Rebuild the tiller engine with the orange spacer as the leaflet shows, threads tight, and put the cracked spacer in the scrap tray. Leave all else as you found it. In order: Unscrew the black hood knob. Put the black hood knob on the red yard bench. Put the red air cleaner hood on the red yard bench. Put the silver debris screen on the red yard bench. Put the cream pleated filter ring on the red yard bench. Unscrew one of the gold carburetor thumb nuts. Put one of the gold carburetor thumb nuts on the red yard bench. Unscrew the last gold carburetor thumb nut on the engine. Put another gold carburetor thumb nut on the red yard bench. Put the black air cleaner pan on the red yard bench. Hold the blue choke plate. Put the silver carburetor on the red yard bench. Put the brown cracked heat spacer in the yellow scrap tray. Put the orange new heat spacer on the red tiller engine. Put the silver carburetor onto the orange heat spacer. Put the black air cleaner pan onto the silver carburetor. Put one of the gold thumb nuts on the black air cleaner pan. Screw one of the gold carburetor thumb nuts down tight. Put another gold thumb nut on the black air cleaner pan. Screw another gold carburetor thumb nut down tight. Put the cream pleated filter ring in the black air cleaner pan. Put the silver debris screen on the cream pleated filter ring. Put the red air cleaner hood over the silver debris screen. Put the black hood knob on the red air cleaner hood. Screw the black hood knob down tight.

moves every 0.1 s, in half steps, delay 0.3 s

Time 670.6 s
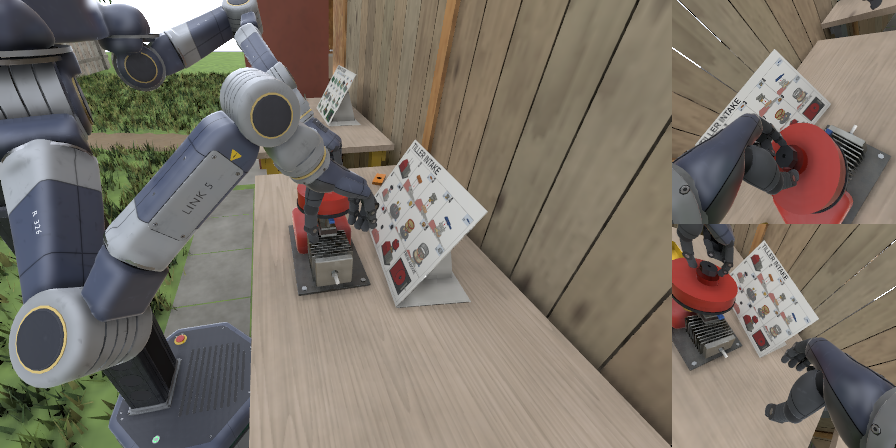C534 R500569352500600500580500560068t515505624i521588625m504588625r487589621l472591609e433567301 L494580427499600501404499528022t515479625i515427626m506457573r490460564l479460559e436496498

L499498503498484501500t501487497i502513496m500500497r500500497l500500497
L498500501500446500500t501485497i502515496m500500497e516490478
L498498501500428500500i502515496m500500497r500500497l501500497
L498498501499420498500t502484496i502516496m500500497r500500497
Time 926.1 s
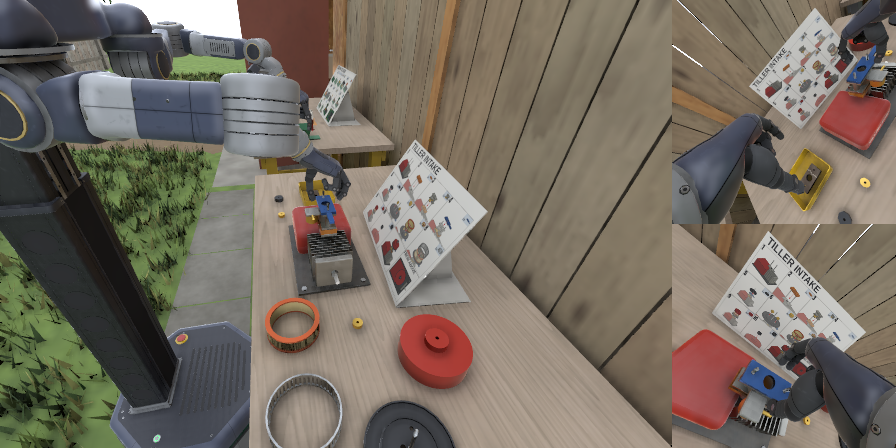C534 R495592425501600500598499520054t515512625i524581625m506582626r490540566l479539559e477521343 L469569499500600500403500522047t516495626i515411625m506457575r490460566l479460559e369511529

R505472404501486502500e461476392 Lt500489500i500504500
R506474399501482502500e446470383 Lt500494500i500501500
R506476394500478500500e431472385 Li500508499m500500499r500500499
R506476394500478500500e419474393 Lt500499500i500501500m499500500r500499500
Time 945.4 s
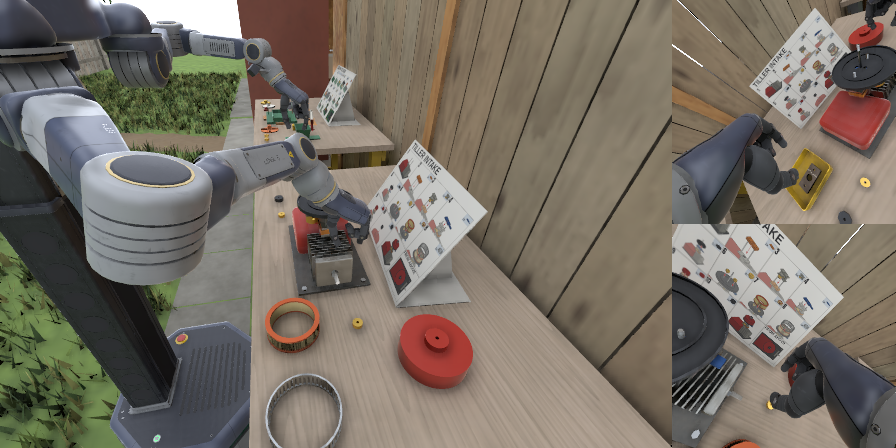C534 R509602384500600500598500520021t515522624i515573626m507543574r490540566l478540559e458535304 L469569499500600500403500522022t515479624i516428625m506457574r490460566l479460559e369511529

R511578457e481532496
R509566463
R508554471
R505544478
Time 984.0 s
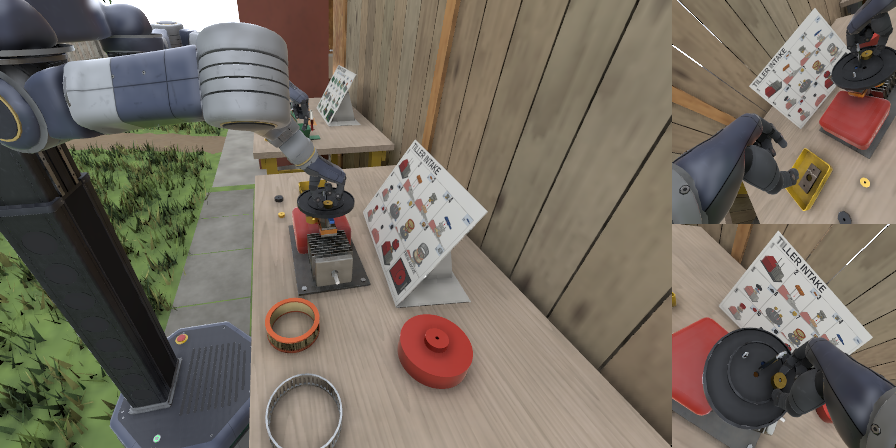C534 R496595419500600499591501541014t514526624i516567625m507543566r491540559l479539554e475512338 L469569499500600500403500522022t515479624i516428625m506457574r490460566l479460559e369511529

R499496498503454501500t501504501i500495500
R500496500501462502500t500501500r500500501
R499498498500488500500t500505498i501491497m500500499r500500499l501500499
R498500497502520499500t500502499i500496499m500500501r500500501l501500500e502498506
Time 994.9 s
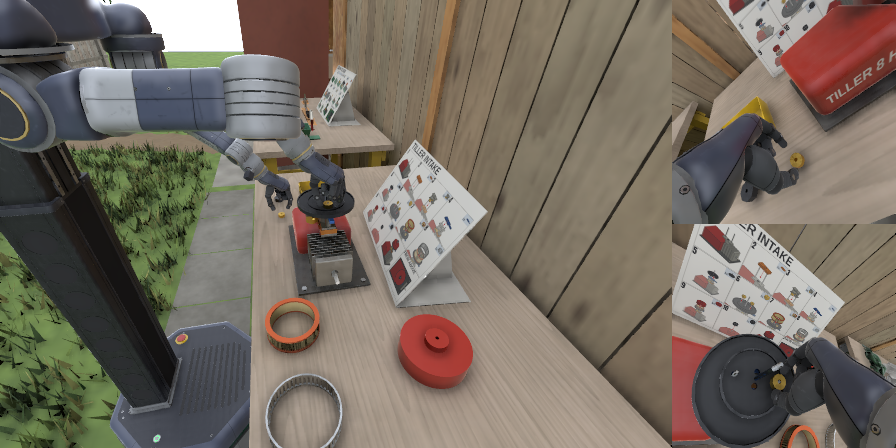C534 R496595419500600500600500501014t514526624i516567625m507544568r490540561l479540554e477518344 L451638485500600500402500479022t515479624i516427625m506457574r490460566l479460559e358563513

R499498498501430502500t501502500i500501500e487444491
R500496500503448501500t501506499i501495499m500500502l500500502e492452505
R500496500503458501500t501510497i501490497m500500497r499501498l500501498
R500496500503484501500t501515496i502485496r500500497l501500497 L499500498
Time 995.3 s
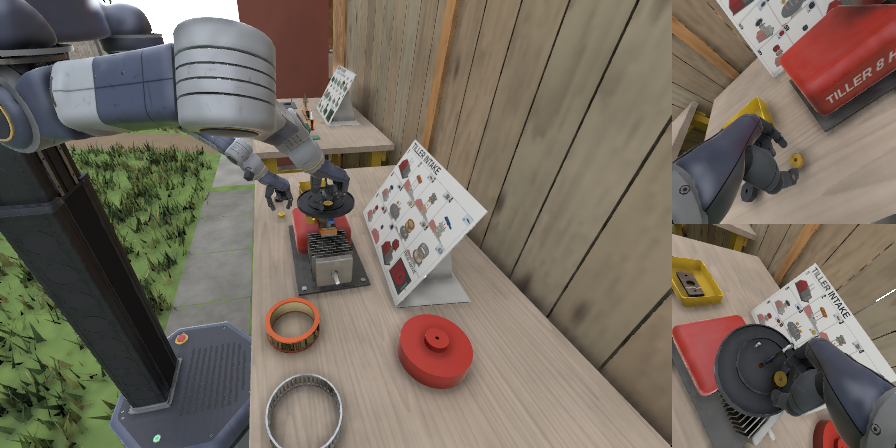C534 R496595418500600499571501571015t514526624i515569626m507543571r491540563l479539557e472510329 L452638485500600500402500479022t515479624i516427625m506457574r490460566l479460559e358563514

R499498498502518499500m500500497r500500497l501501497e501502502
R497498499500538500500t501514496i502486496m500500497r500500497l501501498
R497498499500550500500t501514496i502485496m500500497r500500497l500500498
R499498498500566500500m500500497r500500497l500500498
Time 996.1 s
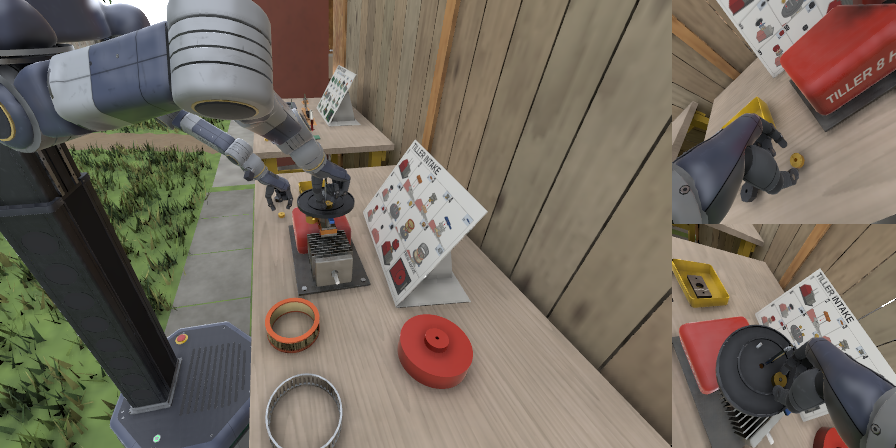C534 R496595419499600500577501564007t514532624i516565625m507543568r490540560l479540554e473508331 L452638485500600500402500479022t515479624i516427625m506457574r490460566l479460559e358563513

R502498499500620500500e508534604
R501498497498610501500t504517495i501488496m500501499r499501499l500501499
R500498496497590499500e495528577
R500498496497562499500t507517495m500501499r500501499
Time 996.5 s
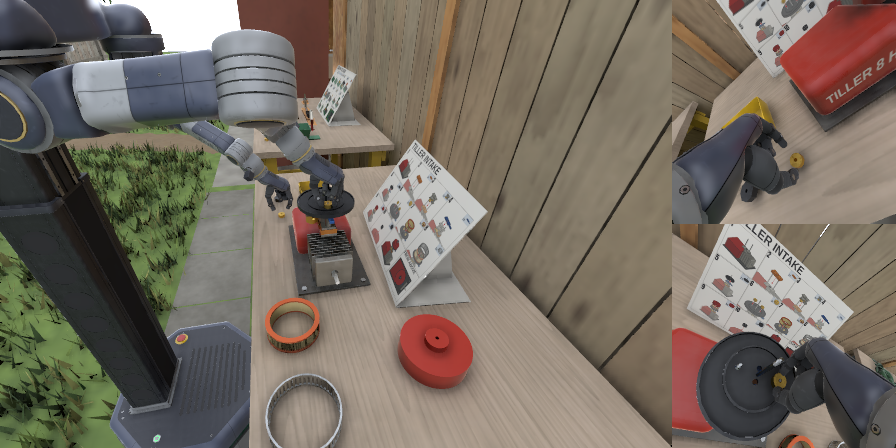C534 R496595419500600501600500492008t514531624i516563625m507543564r490541557l478541552e477515348 L452638485500600500402500479022t515479624i516427625m506457574r490460566l479460559e358563514

R500498496498528501500
hold
hold
hold
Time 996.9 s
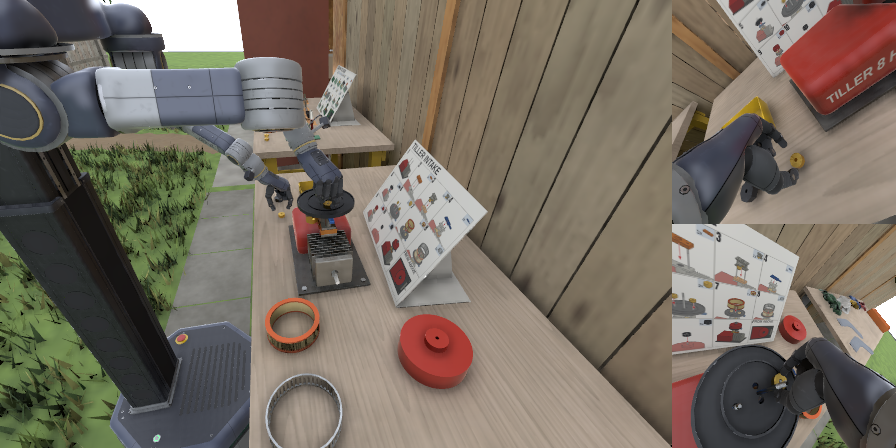C534 R496595419500600500573500432008t512531624i516563625m507544563r490542556l478542551e476521363 L452638486500600500402500479022t515479624i516427625m506457574r490460566l479460559e358563513

hold
Rt508517495r499501500
L500498496
hold
hold
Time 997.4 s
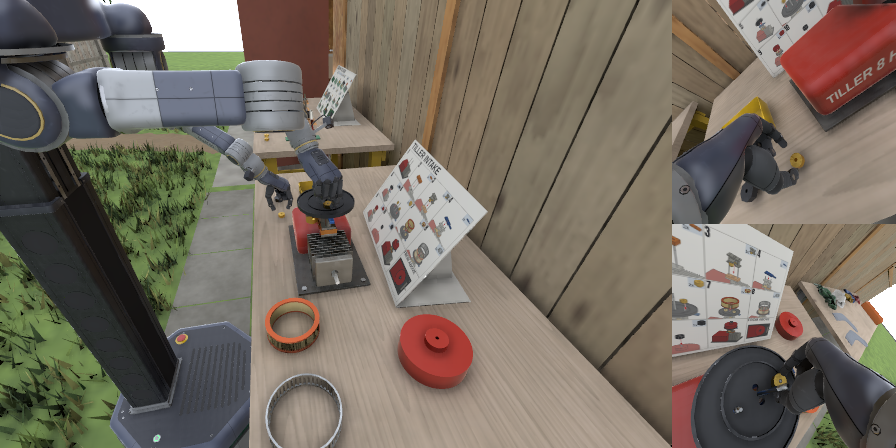C534 R496595419500600500571500430008t512531624i516563625m507545563r490542556l478542551e476521364 L452638485500600500402500479022t515479624i516427625m506457574r490460566l479460559e358563513

Rt509517495i501489497 L499498498
Rt507513496i501492497 L499500498
R500498496500498500500t502504499i500497499 L498506497
R501500497502490499500t499499500i500501500 L498514494
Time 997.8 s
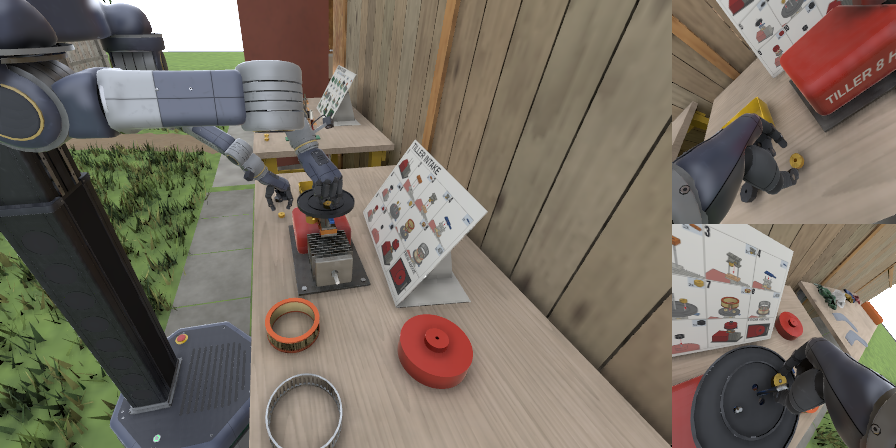C534 R496595419500600500571500430008t513530624i516563625m507545563r490543556l478542551e476521364 L452638485500600500402500479022t515479624i516427625m506457574r490460566l479460559e358563513

R501500497502462499500t500498500i500502500 L497522495
R501498497500432500500t500497500i500503500e505474452 L498526497
R498498497500416500500 L498520497
R498500497500410500500e499470429 L499514498t500495500i500504500
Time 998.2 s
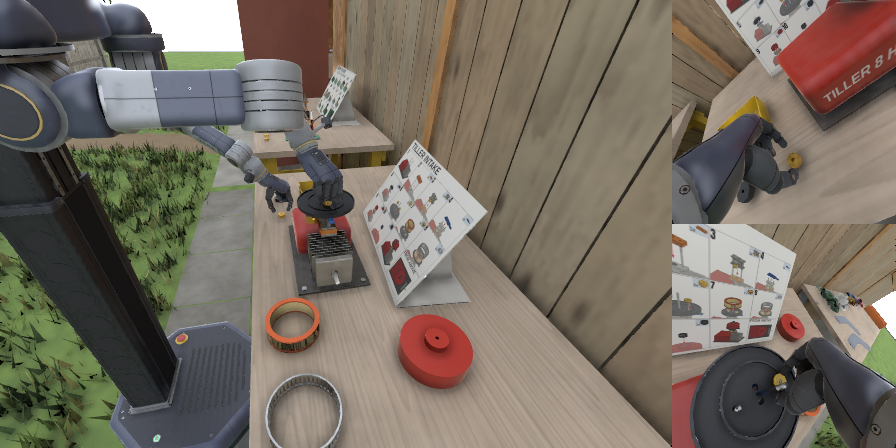C534 R496595419500600500576500435011t512528624i516564625m507545563r490543556l478542551e476521363 L452641485500600500402500479022t515479624i516427625m506457574r490460566l479460559e358564513

R498500497501408502500 L499508498t500492500i500509500
R496500498501408502500t501499500i500501500m500499505r500499504l500500502e489472417 L499504498t500494499i500505499m500500499r500499499
R496500498500410500500t502499500i500502500m500499506l501498505 Lt499498500i499502500m500499500r500499500
R497498499502410499500t502505501i499499501m499499510r500498509l501497508e482476431 Lt500497500i500504500
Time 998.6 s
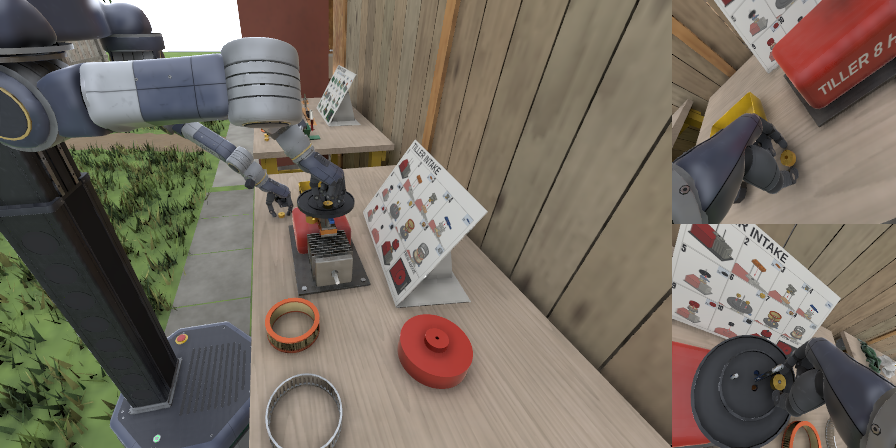C534 R496595419500600500600500493015t513526624i516567625m507545563r490543556l478542551e477515350 L452645485500600500402500479018t515476625i516430626m506457574r490460566l479460559e358566511

R497500499501412502500i499498501 Li500503500
R496502498501418502500t500505500i499496500e483442485 Lt500499500i500502500
R499500498503448501500i500497499 Lt501492498i501508498m500500499r500500499l500500499
R503498498503486501500t500508497i502490497m500501499r500500498l500500499 Lt501485495i502515495m500500497r500500497l500500497
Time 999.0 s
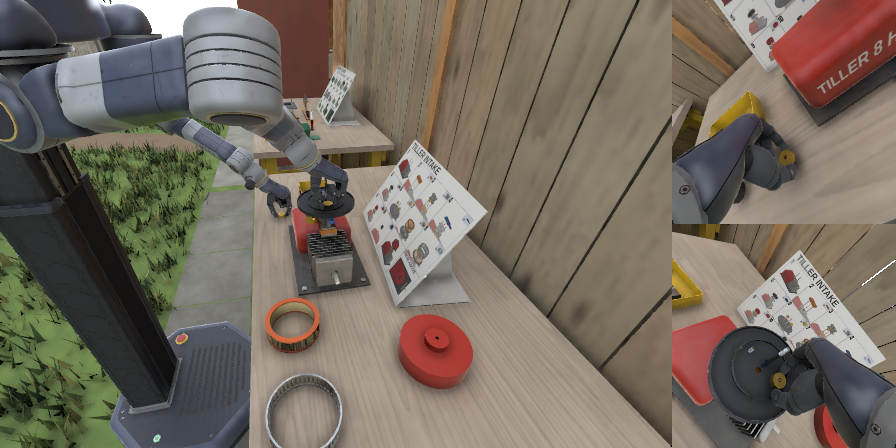C534 R496595419500600499582500558012t515528625i515568626m506543571r490541564l479539558e474510334 L452645485500600500402500479011t515472624i515435626m506456574r490459566l479460559e358567511

R499498498503512501500t502515495i503484495m500500497r500500497l501500497 Lt502481493i503519493
R497498499502528499500t502519493i503482494 Lm500500497r500500497l501500498
R497498499500546500500t502518494m500500497r500500497l501501497 Lt502481494m500500497r500500497l501499498
R499498498500560500500i502482494m500500497r500500497 Lm500500497l501499498
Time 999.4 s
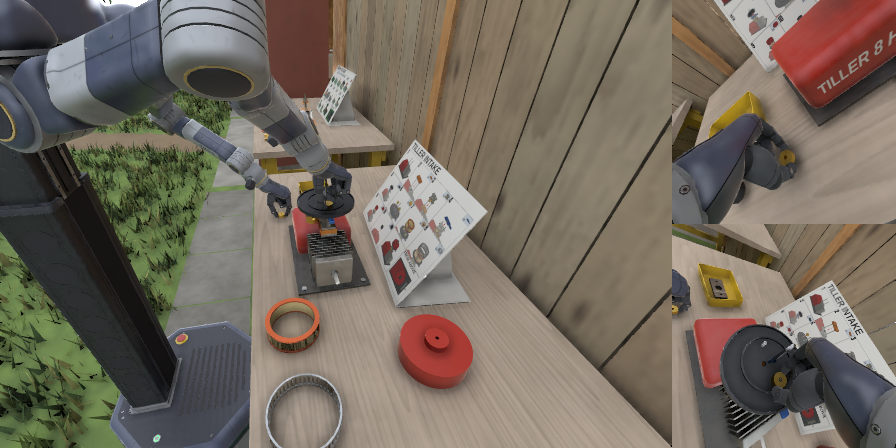C534 R496595419500600499562501578008t515531624i516565625m506543573r490540565l478539559e471501332 L452646485500600500402500479009t515470624i515437625m506456572r490459564l479460557e359567511

R499498498499566498500t505517494m500500497l500500498e515524538 Lm500500497r500500497l500500498
R499498498499570498500m500500497r500501497l500500498 Lm500500497l500500498
R501498497500570500500e512514556 Lm500500497r500499497l500500498
R498498501502568499500t509519494i502484495m500500497r500501497l500501498
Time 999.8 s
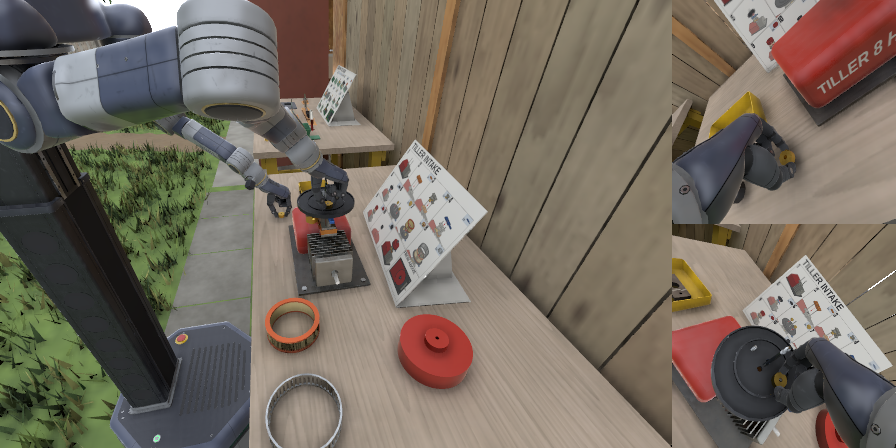C534 R496595419499600500586500551006t512532624i517565625m506543569r490540561l479540555e473508333 L452645485500600500402500479008t515469624i516437625m507456569r490460561l479459555e358567511

R497498502500568500500 Lm500500497r500499498l500499498
R496498505500570500500t510518494i501487496m500501498r500501498l500501498e506518568
R496498505500568500500t512517495i501488496m500501498
R498496508500564500500t512514495i501492497r500501499l500501499 Li503519493m500499499r499499499
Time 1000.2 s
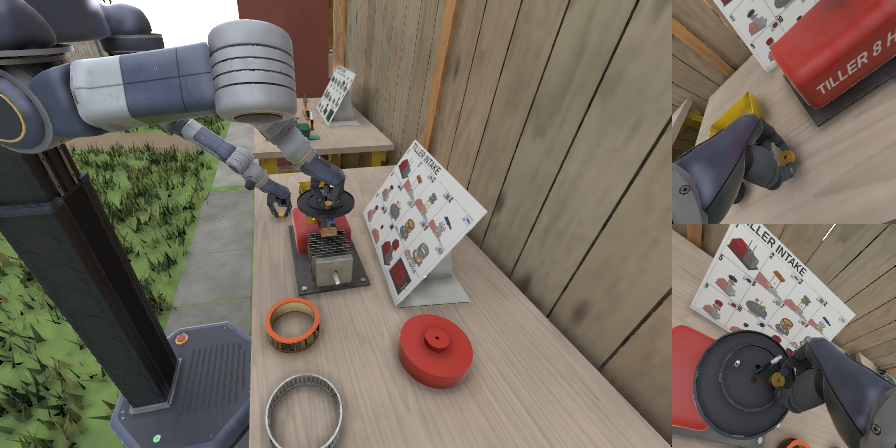C534 R496595418500600500600500501005t510532623i516562624m506543565r490541558l478540553e476512344 L452645484500600500402500479008t515469624i516437625m507456565r490459558l479460552e358567511

R499496510500544500500t506512497i501491497m500501499r500501499
R502496511500518500500t506509498i501493498
Rt507507499i501494499
R501496509503500501500t508505499i500496499
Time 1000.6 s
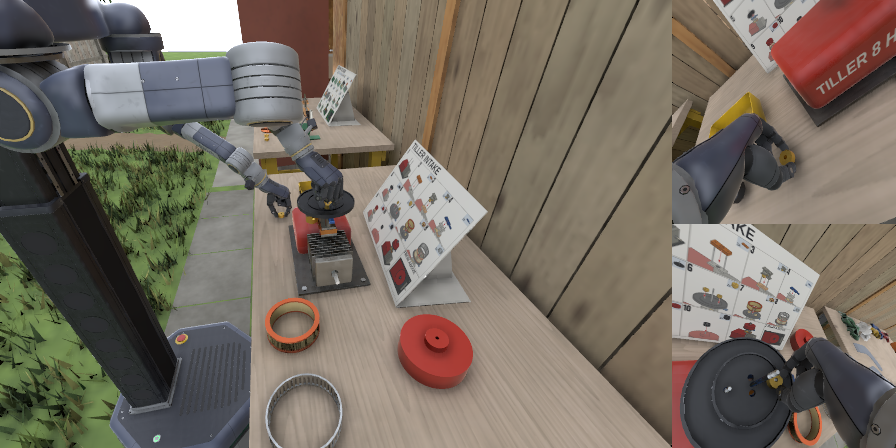C534 R495595417500600499589500454001t509536623i516559624m506544563r490542556l478541551e477517356 L451645484500600500402500479009t515469624i516437625m507455563r490458556l478459551e359567510

Rt508503500i500499500m500500501
R501498509t508501500i500499500m500500502r500500501l501500501
Rt508500501i500501500m500499503r500499502l501499502 L498500501
Rt508501501i500499500m500499504r500499503l501499503 L499500503
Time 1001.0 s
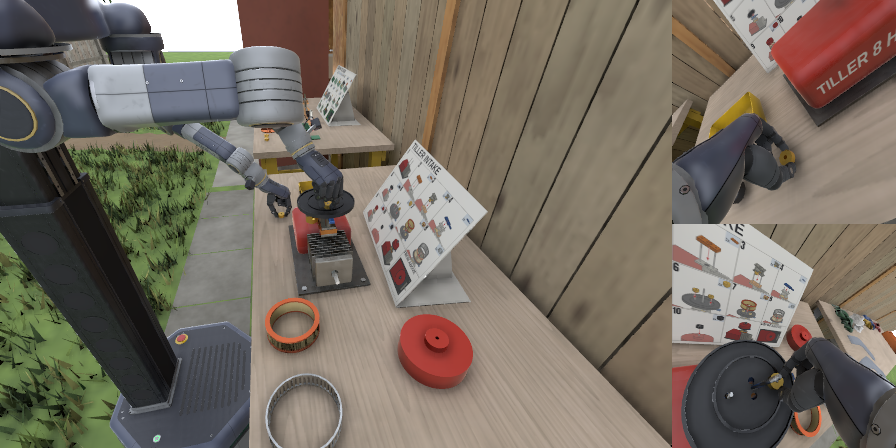C534 R496595417500600499586500450002t507535623i516560624m506545562r490543556l478542551e477518359 L452645484500600500402500479009t515469624i516437625m507455563r490458556l478459551e359567510

Ri500499500m500499504r500499503l500499503
Ri500499500m500500504r500499503l500499503
Rt505503500m500500504r500499503
Rl501499502
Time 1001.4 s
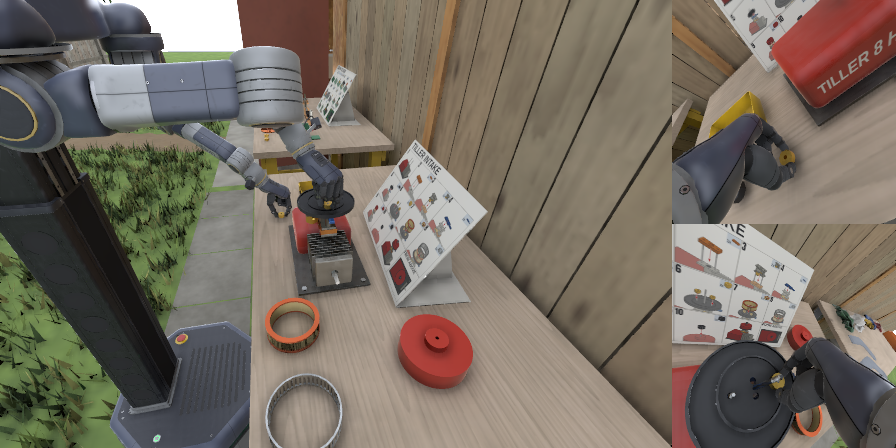C534 R496595418500600500587500450007t509531624i515562625m506544566r490542559l479541554e477518359 L452645485500600500402500479009t515469624i516437625m507455563r490458556l478459551e359567511

R499500498500500500500m500500502r500500502
hold
Rm500500501l500500501
hold
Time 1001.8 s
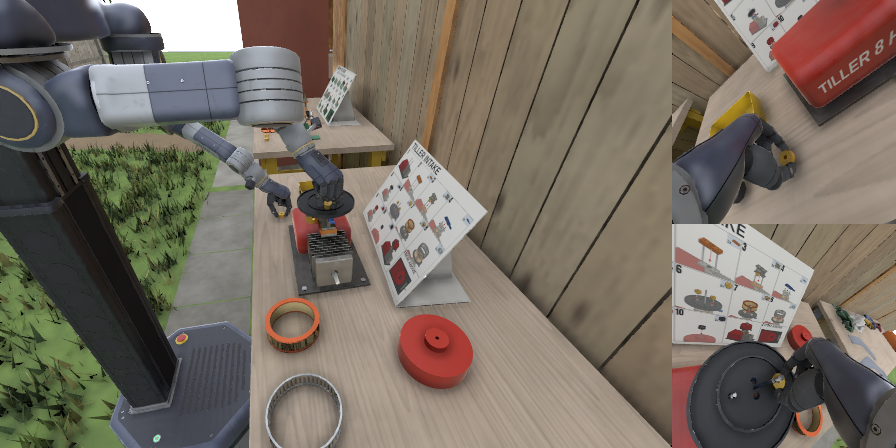C534 R496595418500600500586500450008t510530625i515563625m506543570r490541562l479539556e477518359 L452646485500600500402500479009t515469624i516437625m507455563r490458556l478459551e359567511

R499498498500500500500m500500501r500500501
hold
R499500498
hold
Ri500499500
Rt501501500
Rt500499500i500501500
Rt500498500i500502500
Rt500497500i500504500
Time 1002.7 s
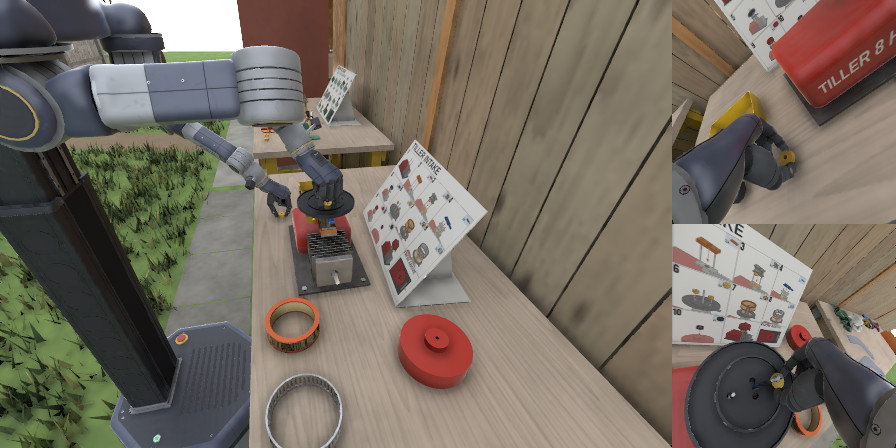C534 R496595418501600499586499449008t511530625i515563625m507543572r490541564l479539558e477518359 L452646485500600500402500479009t515469624i516437625m507455563r490458556l478459551e359567511

Rt501496500i500505500
Rt502491500i500508500m500500501r500500501l500500501
Rt503494500i500506500
Rm500500502r500500501l500500501
Rt502500500r500500501
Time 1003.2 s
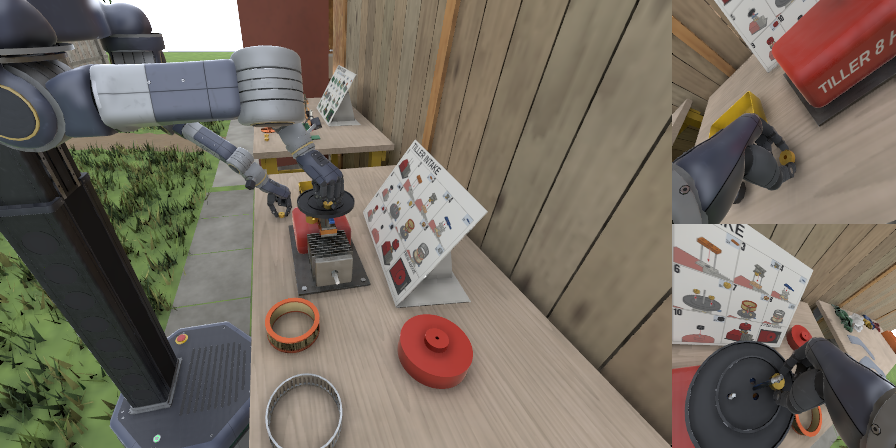C534 R496595418500600499586499449013t511527625i515566625m507543572r490541564l479539558e477518359 L452646485500600500402500479009t515469624i516437625m507455563r490458556l478459551e359567511

R499498498l500500501
R500488500
R501474502503498501500
R498456501
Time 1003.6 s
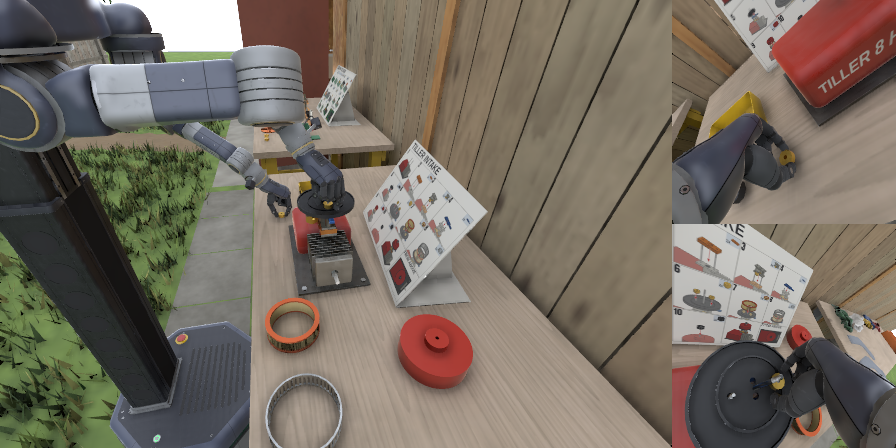C534 R496595418500600499586499449022t514521625i516572625m507543574r490541565l478539559e477518359 L452646485500600500402500479009t515469624i516437625m507455563r490458556l478459551e359567511

R499440498
R499432498e496460493 L499488498
R498432497 L499474498
R498442489 L503454493500496500500
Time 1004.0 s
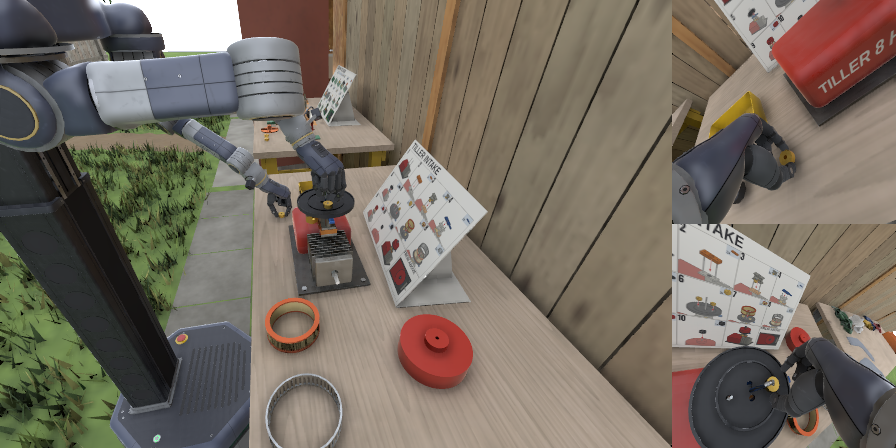C534 R496588419500600500587500450021t514521625i516572625m507543574r490541566l478539560e477515358 L452646485500600500402500479009t515469624i516437625m507455563r490458556l478459551e359567511

R499456479500496500500 L509436485500492500500
R502470456500486500500 L515420476500486500500
R503480431500476500500e490474414 L524408468500478500500
R506486413500464500500e479472385 L531404459500472500500
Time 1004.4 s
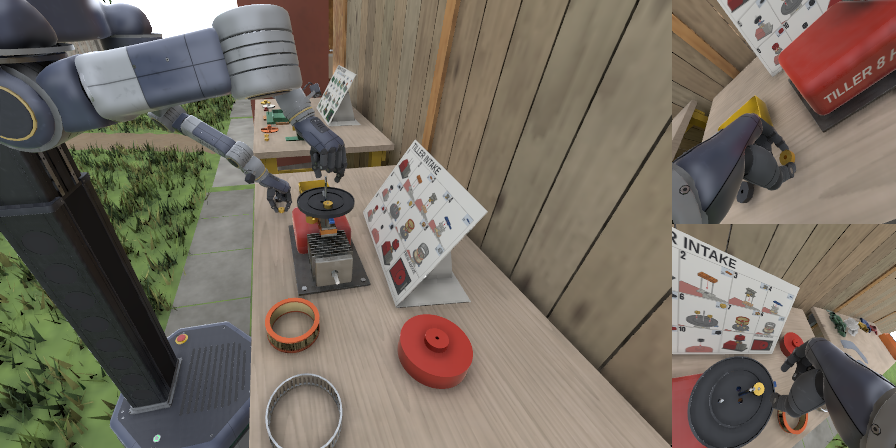C534 R496574418500600500587500451021t514521625i516572625m507543574r490541566l478539560e476507355 L452638484500600500403500477009t515469624i516437625m507455563r490458556l478459551e358565512

R505492404500454500500e464480366 L535404454500468500500
R502498411500452500500e453496368 L536416453500468500500
R501498423500456500500e450522378 L537428455502468499500
R503498434501460502500e446534390 L534438457503470501500
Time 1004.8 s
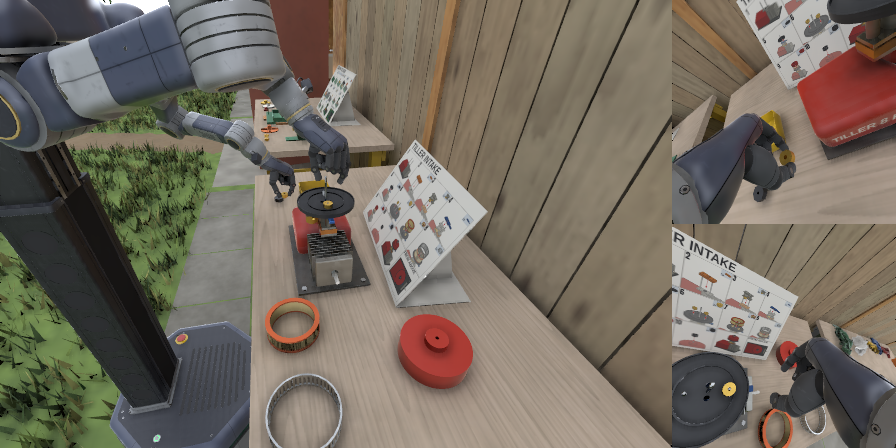C534 R497570402500600500596500471021t514521625i516572625m507543574r490541566l478539560e473502337 L458618477500600500408500461009t515469624i516437625m507455563r490458556l478459551e364570510

R503498438501462502500e440542399 L532446458501470502500
R503498441500462500500e435542411 L532450458498470501500e619498471
R500498448499466498500 L527454461500476500500e611474488
R499498465499478498500 L520466473502484499500e580470499
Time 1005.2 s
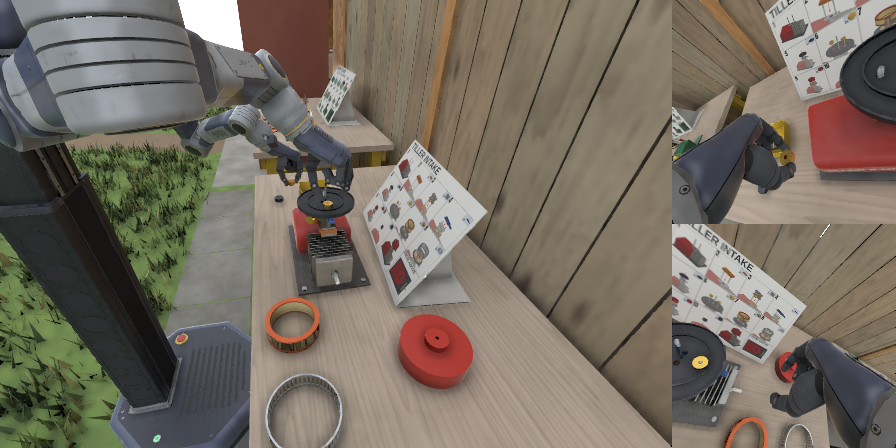C534 R498570386500600500600500504021t514521625i516572625m507543574r490541566l478539560e462505310 L466603467500600500420500440009t515469624i516437625m507455563r490458556l478459551e386582499

R498498478500486500500 L512478482500490500500e552474503
R499498484500488500500 L515480479498496497500e562438537
R499498484500490500500 L514482481498498497500e581380571
R498500482500490500500 L504486495501492502500e574368564
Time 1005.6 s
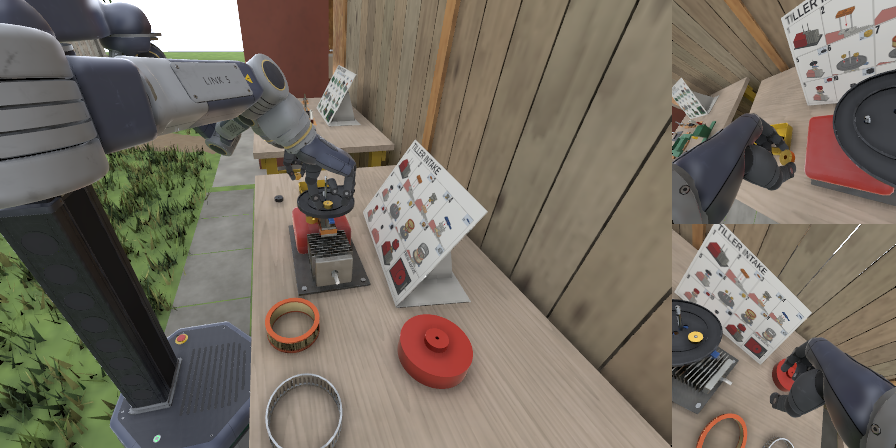C534 R499570376500600500597500525021t514521625i516572625m507543574r490541566l478539560e449510295 L472594460500600500431500428009t515469624i516437625m507455563r490458556l478459551e408579495

R500498481500490500500 L502486499500488504500e551414527
R498498482500490500500 L505484492499490503500e534462497
R498498482500490500500 L507484488500492500500e528476492
R498498482500490500500 L509484487500492500500e530470490
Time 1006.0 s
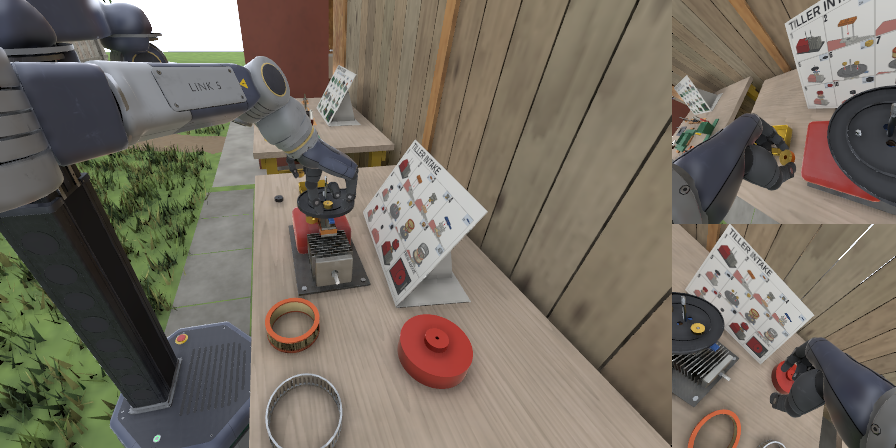C534 R499570372500600500594500533021t514521625i516572625m507543574r490541566l478539560e444511291 L475591457501600501435501424009t515469624i516437625m507455563r490458556l478459551e423559505

R499498472500484500500 L516472480498488501500e549440483
R501498447500474500500 L533448462500478500500e579388464
R503498434500472500500 L544432446500472500500e586370438
R502498440502476499500 L543434441500474500500e565388432
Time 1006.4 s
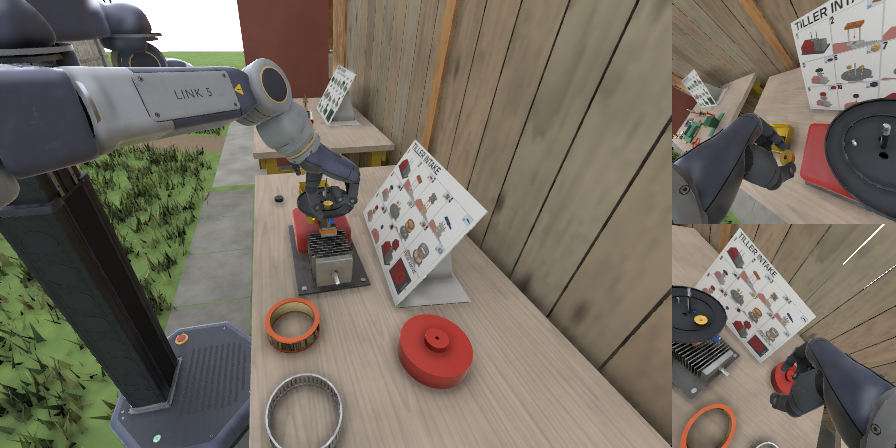C534 R499570368500600500591500541021t514521625i516572625m507543574r490541566l478539560e439511288 L477588454500600500440500420009t515469624i516437625m507455563r490458556l478459551e430551504

R500498455502482499500 L537448450500480500500e544418439
R499498472500490500500 L532464461499484498500e531450444
R499496487498494501500e494502499 L525486469497490499500e521472455
R498498494e499506498 L518514479498494501500e514482463
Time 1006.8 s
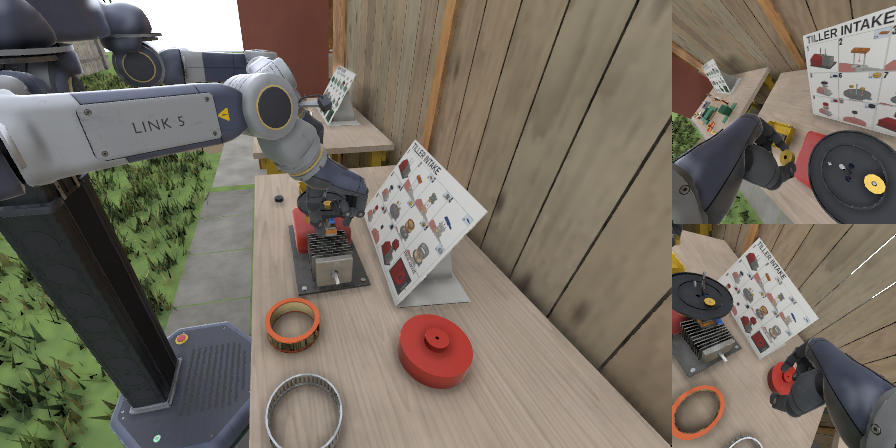C534 R500569355500600501582499557021t514521625i516572625m507543574r490541566l478539560e427515282 L486574443500600501457500410009t515469624i516437625m507455563r490458556l478459551e446527492

L511538488500496500500e510488472
L504556495e505490485
L498564501e503500491
L497556502e502512496
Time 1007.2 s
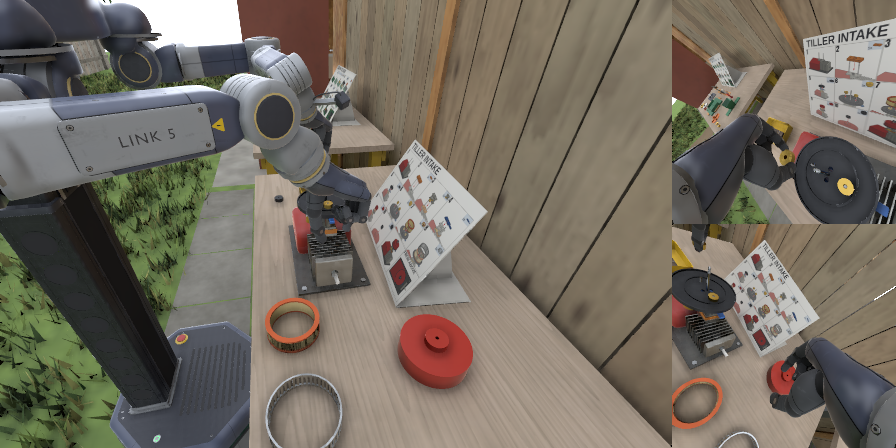C534 R500569352500600500580500560021t514521625i516573625m507543574r490541566l478539560e424517280 L492574436499600500464500407009t515469624i516437625m507455563r490458556l478459551e451518482

L497544502e502518496
L497530502
L498516501
L498508501
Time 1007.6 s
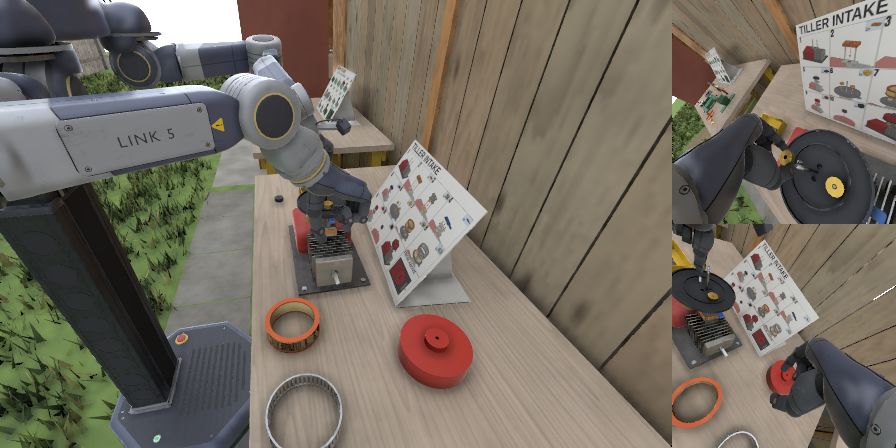C534 R500569351500600500580500560021t514521625i516572625m507543574r490541566l478539560e424517280 L492587436500600500464500407009t515469624i516437625m507455563r490458556l478459551e452518480

hold
L497500502
hold
hold
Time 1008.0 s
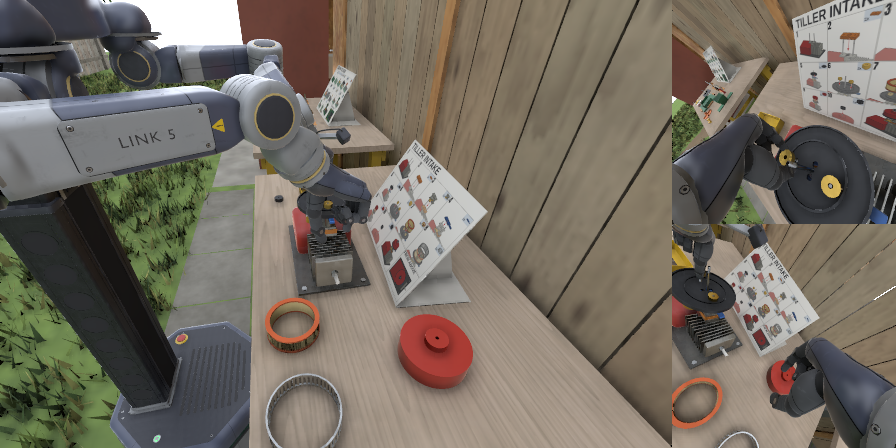C534 R500569351500600500580500560021t514521625i516572625m507543574r490541566l478539560e424517280 L492591436500600500464500407009t515469624i516437625m507455563r490458556l478459551e452521479

hold
hold
R497498502
R496498505 L497498502
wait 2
R497498502 L497498502
hold
L498498501
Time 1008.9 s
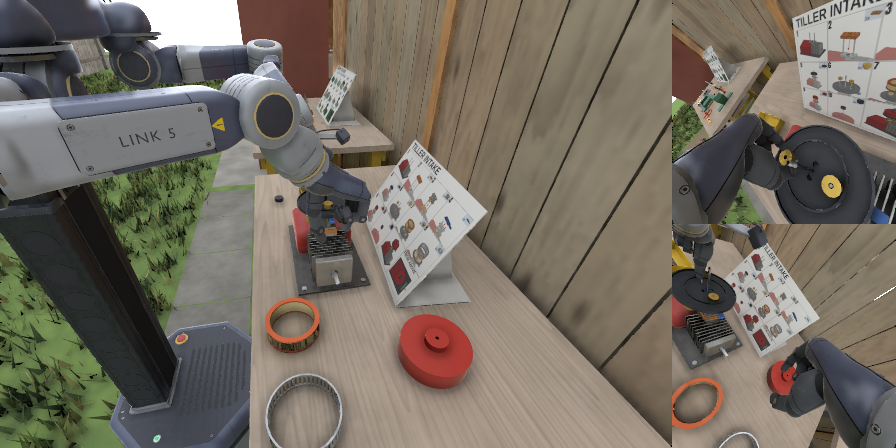C534 R500569352500600500580500560021t514521625i516573625m507543574r490541566l478539560e424517280 L492591436500600500464500407009t515469624i516437625m507455563r490458556l478459551e452521479

L500498500
L500500500
L500506500
L498510501
L498508501
hold
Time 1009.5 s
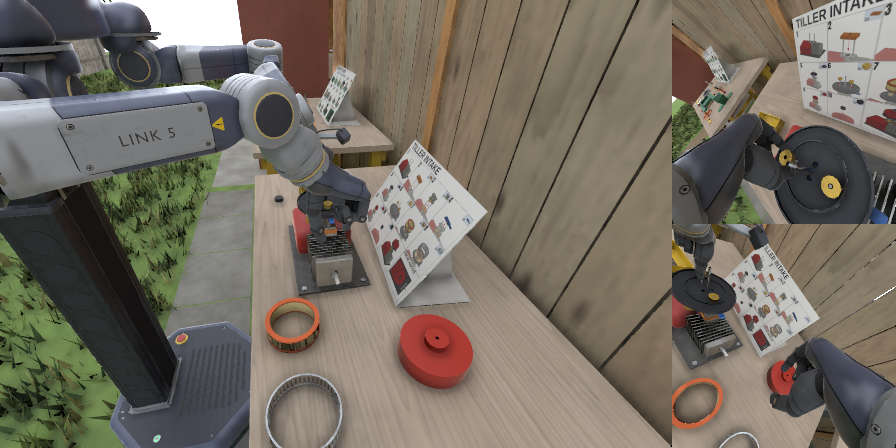C534 R500569352500600500580500560021t514521625i516572625m507543574r490541566l478539560e424517280 L492591436500600500464500407009t515469624i516437625m507455563r490458556l478459551e452521479

L497500502
hold
hold
L498502504
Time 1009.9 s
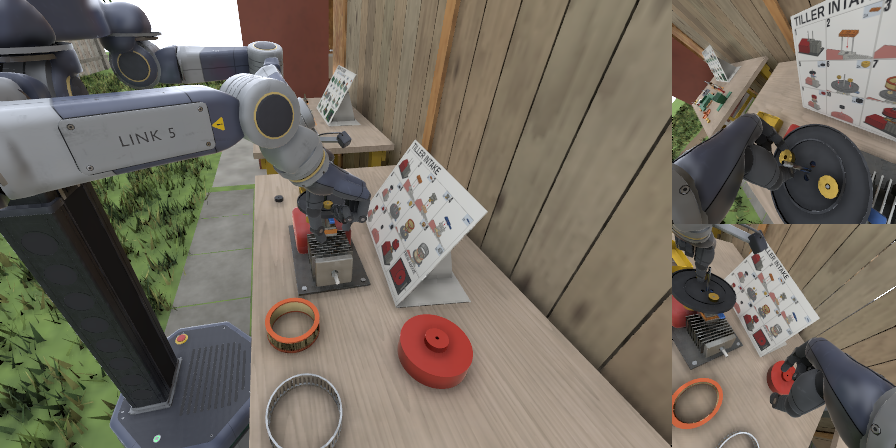C534 R500569352500600500580500560021t514521625i516572625m507543574r490541566l478539560e424517280 L493592436500600500464500407009t515469624i516437625m507455563r490458556l478459551e452522479

L498506501t501482495i503518494r500499500
L498506501
L497506502t501483495i503517494
L497504502i502517494
L497502502500504500500t502485495i502516495
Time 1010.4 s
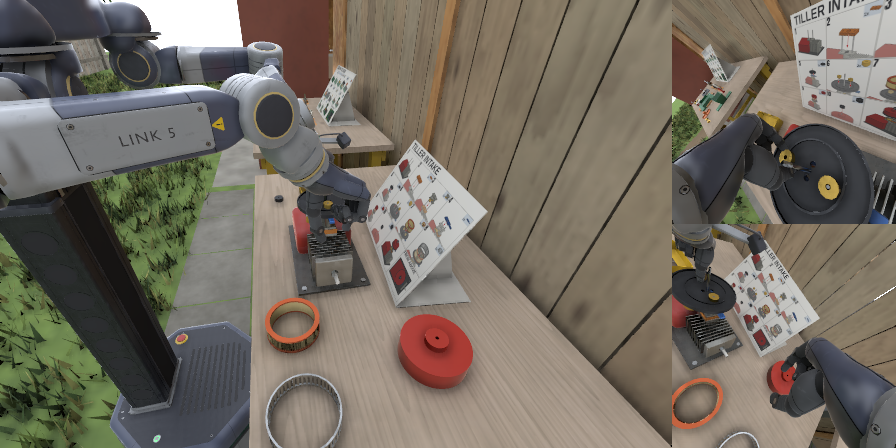C534 R500569352500600500580500560021t514521625i516573625m507543574r490541566l478539560e424517280 L493593436500600500464500407009t515470624i516437625m507455563r490458556l478459551e452523479

L498502501500530500500i502515495e495488515
L497500502500562500500t501487496i502514496
L497498502499590498500i502513496e471468566
L498498501500608500500i502514495
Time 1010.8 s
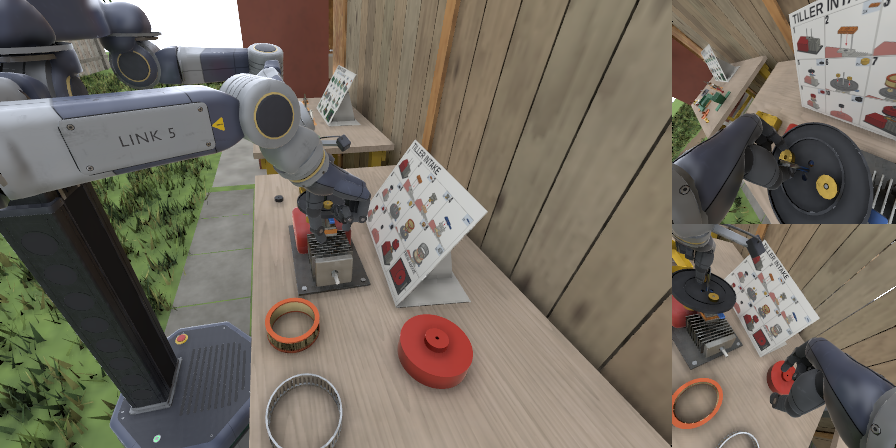C534 R500569352500600500580500560021t514521625i516572625m507543574r490541566l478539560e424517280 L493594436500600500463500407009t515470624i515437625m507455563r490457556l478459551e452523479

L496500500500616500500e446464590
L496500500500616500500e440464584
L496498500500606500500t500485495i503515495
L494500502498594501500t500484495i503516495e454468546
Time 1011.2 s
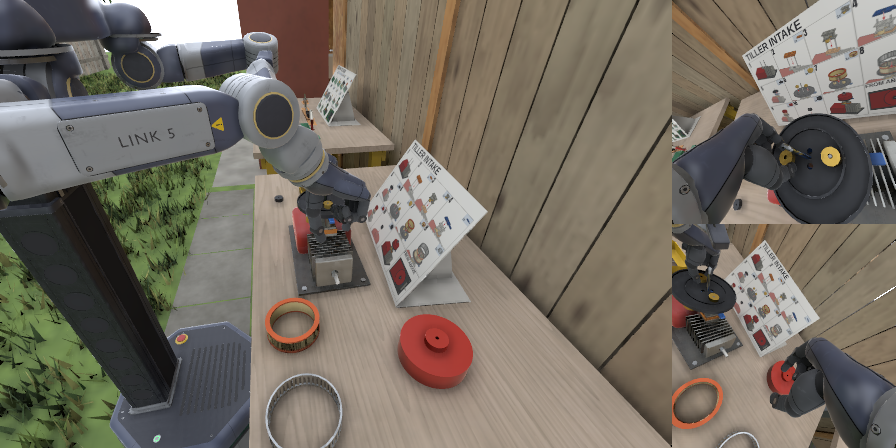C534 R500569352500600500580500560021t514521625i516573625m507543574r490541566l478539560e424517280 L493595436500600500415500447009t516470624i515437625m507455563r490457556l478459551e446517492

L494500502498582501500t500491497i502510497
L496500500497564499500t501499500i500502499e487452499
L496500500497548499500t501502501i499500500e497450485
L497498502499538498500t501504501i500499500e498480494
